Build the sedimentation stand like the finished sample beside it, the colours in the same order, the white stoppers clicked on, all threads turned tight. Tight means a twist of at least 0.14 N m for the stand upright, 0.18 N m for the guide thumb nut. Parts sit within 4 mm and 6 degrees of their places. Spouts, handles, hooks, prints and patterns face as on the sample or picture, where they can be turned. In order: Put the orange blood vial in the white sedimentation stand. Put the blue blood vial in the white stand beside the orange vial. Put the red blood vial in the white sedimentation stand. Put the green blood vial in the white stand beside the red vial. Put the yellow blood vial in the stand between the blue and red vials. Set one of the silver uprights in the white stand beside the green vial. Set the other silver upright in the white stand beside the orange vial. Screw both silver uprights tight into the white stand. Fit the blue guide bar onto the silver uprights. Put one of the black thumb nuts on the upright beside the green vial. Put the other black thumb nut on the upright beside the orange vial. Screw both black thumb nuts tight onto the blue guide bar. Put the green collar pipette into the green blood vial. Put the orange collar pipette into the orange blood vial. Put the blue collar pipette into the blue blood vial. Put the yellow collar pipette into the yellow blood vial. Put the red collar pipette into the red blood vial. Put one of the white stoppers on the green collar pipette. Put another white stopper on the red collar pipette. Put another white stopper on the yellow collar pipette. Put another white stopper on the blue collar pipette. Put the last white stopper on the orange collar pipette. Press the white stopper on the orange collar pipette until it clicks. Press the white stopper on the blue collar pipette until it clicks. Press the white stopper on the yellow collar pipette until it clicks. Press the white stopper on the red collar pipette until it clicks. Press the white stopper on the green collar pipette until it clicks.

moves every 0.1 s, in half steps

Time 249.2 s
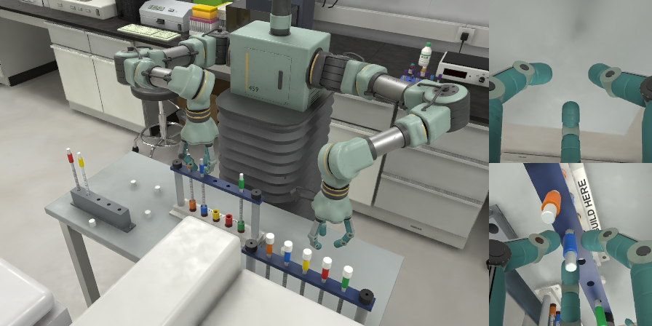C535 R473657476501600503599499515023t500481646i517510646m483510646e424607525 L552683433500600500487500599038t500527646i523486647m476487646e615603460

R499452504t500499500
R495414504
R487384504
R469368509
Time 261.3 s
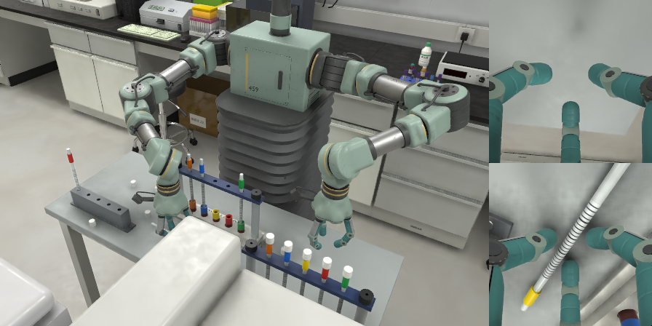C535 R452704461501600499555500584029t500479647i520512646m481511647e423633526 L552683433500600500487500599038t500527646i523486647m476487646e615604460

Rt500505500i496498500m505498500
Rt500505500i496498500m505497500
R499498504t500505500i496498500m505497500
Rt500505500i496498500m505497500
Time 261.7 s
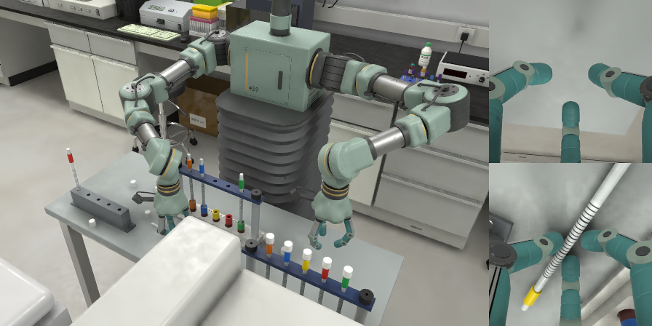C535 R452704461501600499555500584017t500485647i516510646m487508647e423633526 L552683433500600500487500599038t500527646i523486647m476487646e615604460

Rt500505500i496498500m505497500
Rt500503500i496497500m505497500
Rt500500499i496497500m505496499
Rt500499499i496497500m506496499
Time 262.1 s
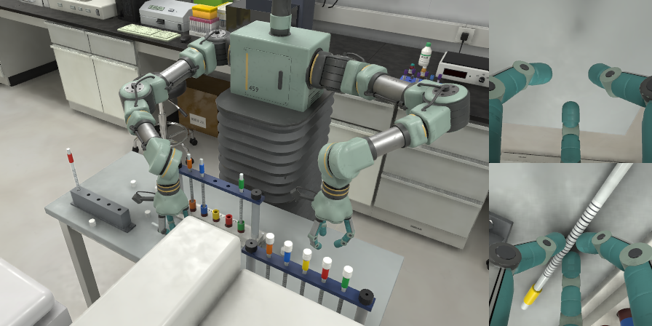C535 R452704461502600499555500584011t500486647i512507647m491506647e423633526 L552683433500600500487500599038t500527646i523486647m476487646e615604460

Ri496497500m506496499
Ri496497500m505496499
Ri495497500
Ri495497500
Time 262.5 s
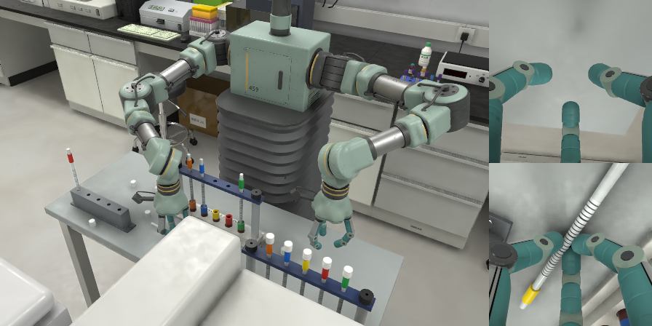C535 R452704462502600499555500584006t500484647i508505647m494504648e423633526 L552683433500600500487500599038t500527646i523486647m476487646e615604460

Ri498499499
Rt500505498i495497496m507496496
Rt500507497i493496495m509494494
hold
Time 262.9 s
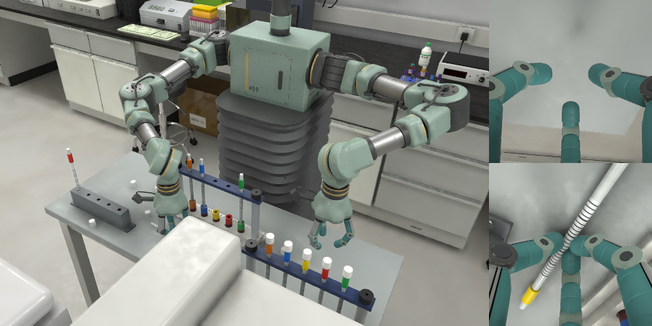C535 R452704461501600499555500584004t500485647i507504646m495504647e423633526 L552683433500600500487500599038t500527646i523486647m476487646e615604460

R499494502i493496496
R499488502
R499478502
R501468502
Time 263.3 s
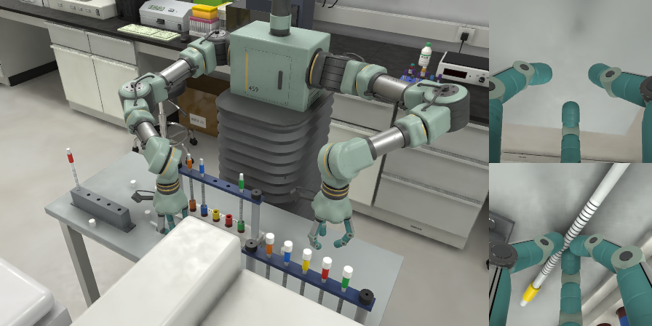C535 R452702461501600499555500584004t500485647i507504646m495503647e423632526 L552683433500600500487500599038t500527646i523486647m476487646e615604460

R501456504
R501450504
R499458504
R499474502m508497496
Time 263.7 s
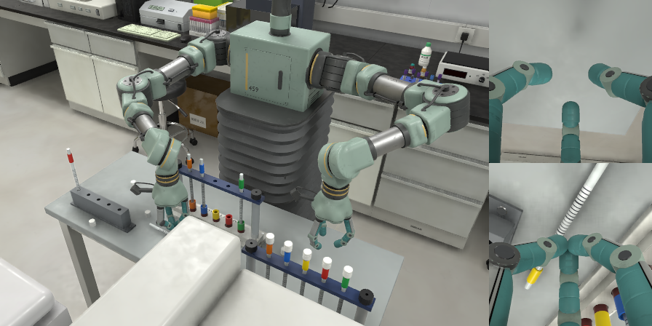C535 R452696461501600499555500584000t500489645i507502646m495501646e422628526 L552683433500600500487500599038t500527646i523486647m476487646e615604460

Rt500500502i498501501m502501501
Rt500502502i497500501
Rt500503501
Rt500505500
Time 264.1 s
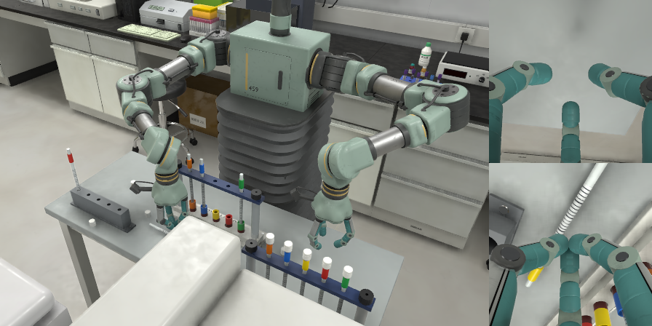C535 R452695461501600499555500584001t500490647i507503648m494503648e422627526 L552683433500600500487500599038t500527646i523486647m476487646e615604460

Rt500499500i503503499m496503499
R501500502t500490499i510507498m489507498
R501504502t500488499i511507498m488507498
R500508500i509506500
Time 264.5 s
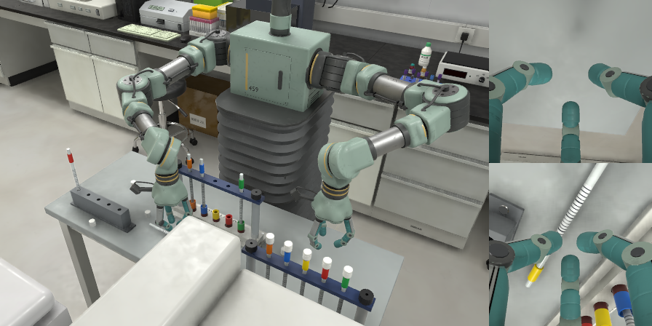C535 R452696461501600499555500584020t500481646i515509646m485508646e422627526 L552683433500600500487500599038t500527646i523486647m476487646e615604460

R499512498
R498516499
R499518498
R499516498i501500500
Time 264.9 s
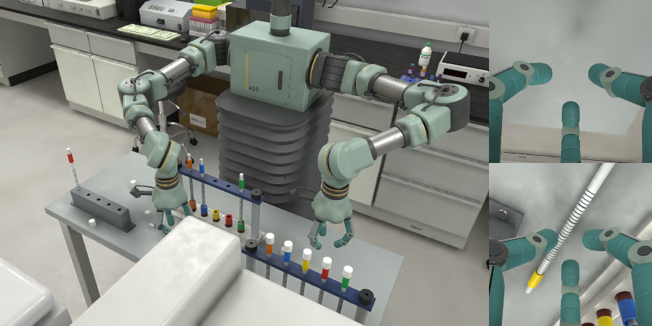C535 R452698461501600499555500584027t500478646i518511647m482510646e423629526 L552683433500600500487500599038t500527646i523486647m476487646e615604460

R499514498
R500518500
R499522502
R499524502
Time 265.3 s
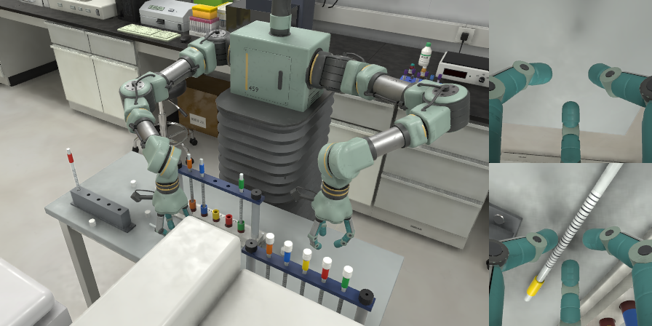C535 R452702460501600499555500584027t500478646i519511647m482510646e424631525 L552683433500600500487500599038t500527646i523486647m476487646e615604460

R499518502500500500500
R501512502
hold
hold
hold
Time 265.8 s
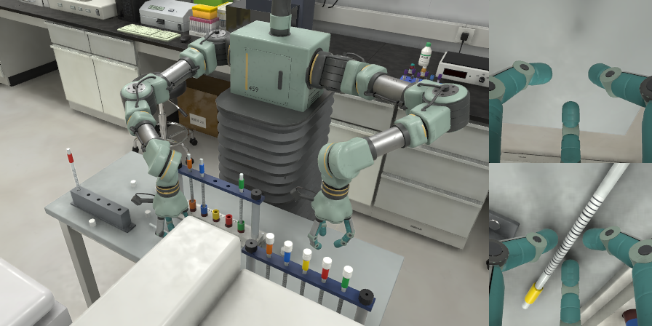C535 R452704460501600499555500584027t500478646i519510646m482510646e424632525 L552683433500600500487500599038t500527646i523486647m476487646e615604460

Rt500505500i496498500m504498500
hold
Ri496498500
Rt500505500i496498500m504498500
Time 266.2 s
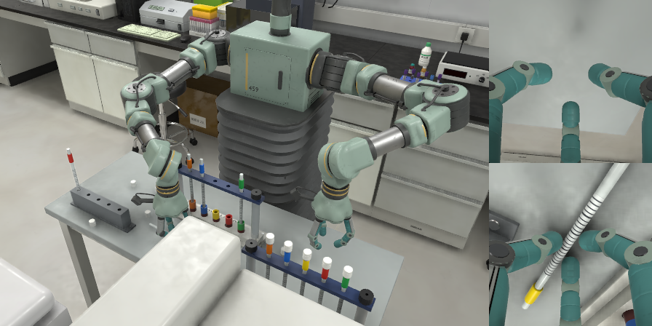C535 R452704460501600499555500584019t500483646i515509646m485509646e424632525 L552683433500600500487500599038t500527646i523486647m476487646e615604460

Rt500505500i496498500m504498500
Ri496498500
Rt500499500i496498500m504498500
Rt500499500i496497500m504497500
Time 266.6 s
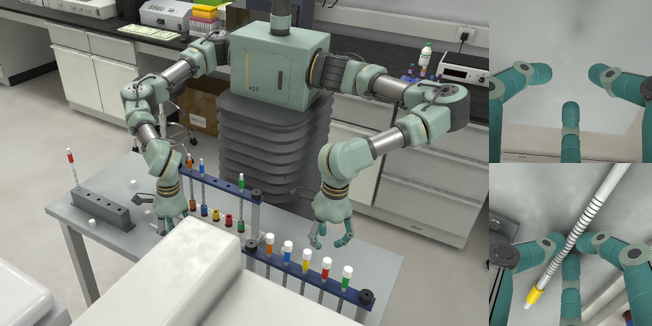C535 R452704460501600499555500584012t500486647i511507647m489507647e424632525 L552683433500600500487500599038t500527646i523486647m476487646e615604460

Ri496497500m504497500
Ri496497500m504497500
Ri495497500m505497500
Ri495497500m505496500
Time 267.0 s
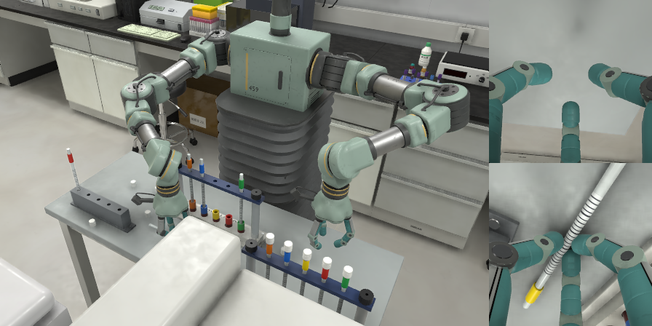C535 R452704460501600499555500584007t500484647i508505647m492505648e424632525 L552683433500600500487500599038t500527646i523486647m476487646e615604460

Rt500503499i498499499m502498499
Rt500506497i495497496m505496496
Rt500508497i493496495m507495495
Rt500508497
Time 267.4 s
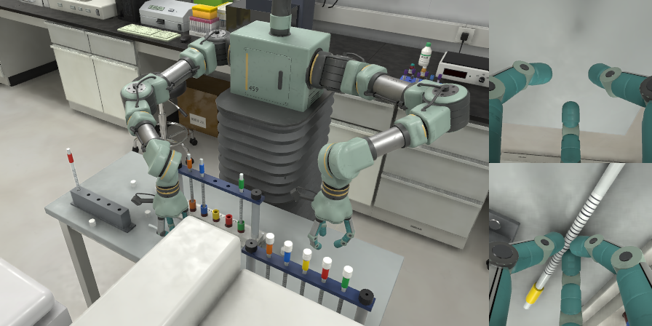C535 R452704460501600499555500584005t500485647i506504646m494505647e424632525 L552683433500600500487500599038t500527646i523486647m476487646e615604460

hold
Rm507495496
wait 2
R499496504
R499490504
R499484504
R499476502
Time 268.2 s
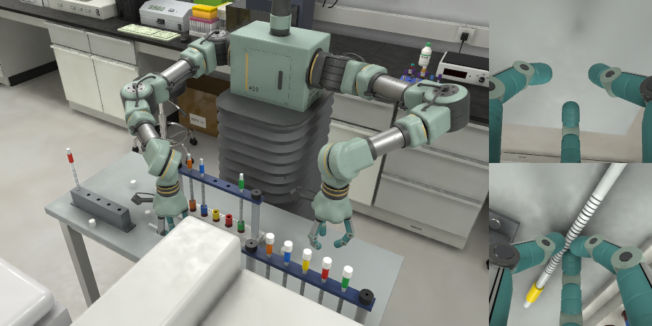C535 R452703460501600499555500584004t500486647i506505646m494505647e424632525 L552683433500600500487500599038t500527646i523486647m476487646e615604460

R499470502
R499466502
R499462504
R501462504
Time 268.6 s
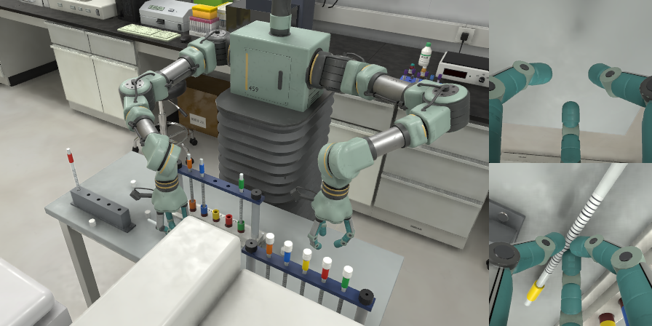C535 R452699460501600499555500584004t500486647i506504646m494505647e423629525 L552683433500600500487500599038t500527646i523486647m476487646e615604460

R501470504
hold
hold
hold
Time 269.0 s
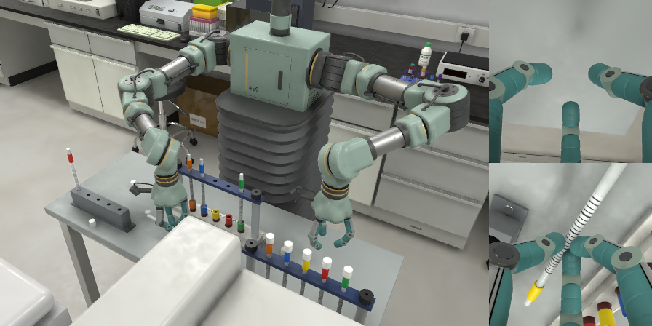C535 R452695460501600499555500584004t500486647i506504646m494505647e423627525 L552683433500600500487500599038t500527646i523486647m476487646e615604460

hold
R499490502499500498500 L493470504t500497500i496502500m503502500
R499480504496500493500 L485442506t500496500i496503500m504502500
R499472504492500486500 L464408513500502500500i496503500
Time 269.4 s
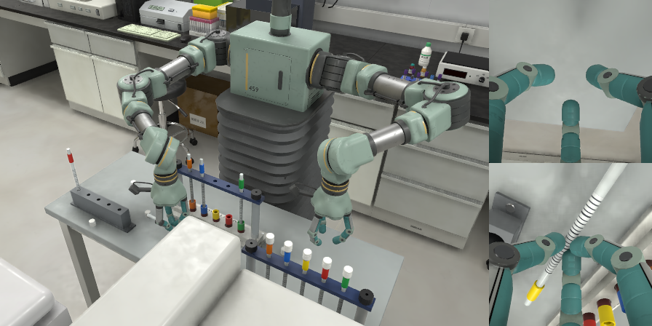C535 R452694460503600498555500584004t500486647i506504646m494505647e423626525 L551678433500600500487500599032t500524646i520488647m479488646e615602460

R498468507485500477500 L444390523t500496500i496502500m504502500
R498462507478500469500 L421382529500504500500t500497499i495503498m505503498
R498458507474500462500 L406384534t500484493i478512488m521512489
R497454505473500458500 L396392535500504500500t500496498i493504497m506503497
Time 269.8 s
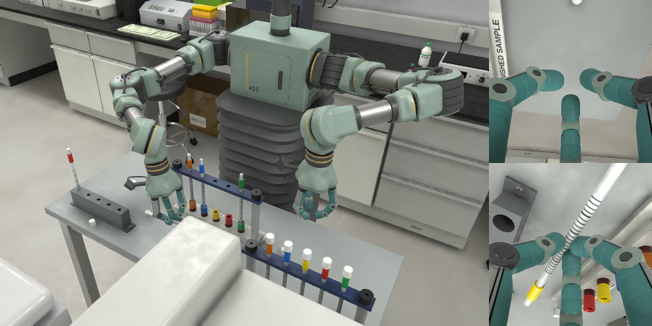C535 R452688460519597488555500584004t500486647i506504646m494505647e416628532 L539661437500600499489500599008t500514643i508495642m490494642e608593459

R500452506473500456500 L390398536t500486493i482510489m517510490
R502452506470500455500 L386404538500504500500t500508505i511494506m491494506
R502452508470500455500 L383408541
R502454508470500455500 L379412542500504500500t500509505m490493506
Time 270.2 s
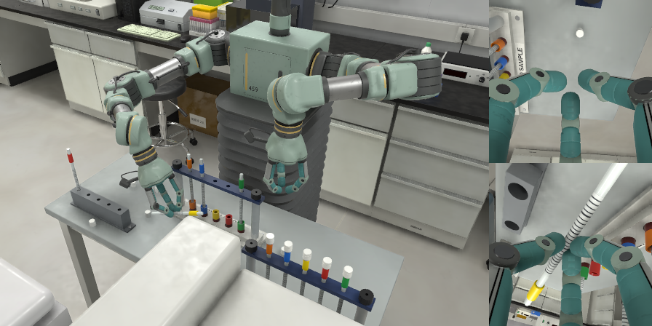C535 R453681460542587474554499584004t500486647i506504646m494505647e408635542 L521646442500600500491500600017t500518646i514492645m486492645e593584457

R502454508470500455500 L377416542
R504454507470500455500 L375420543500504500500
R506454507472500454500 L373424543
R506454507473500456500 L373426543500504500500
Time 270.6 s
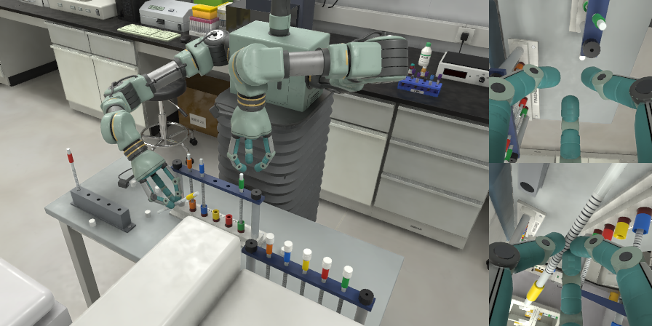C535 R455674461561569462554498584004t500486647i506504646m494505647e405643551 L501634448500600500493500600023t500520647i517491646m483490646e574576458

R509456508473500456500 L371430544
R509456508471500457500e510568535 L371432544500504500500
R510458507470500455500 L369434545
R512458507470500455500 L369438543499504502500
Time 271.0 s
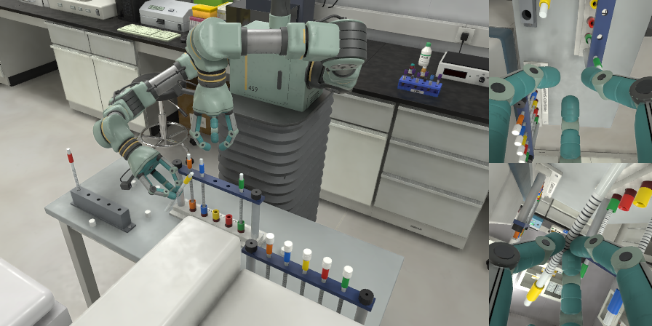C535 R456667461574549454554498584004t500486647i506504646m494505647e405653557 L483625453501600500494500600023t500520647i517491646m483490647e553569464

R512458505470502455500 L371444544
R514458504472502454500 L394460537
R514458504473500456500 L422476527
R516458506473500456500 L457490517
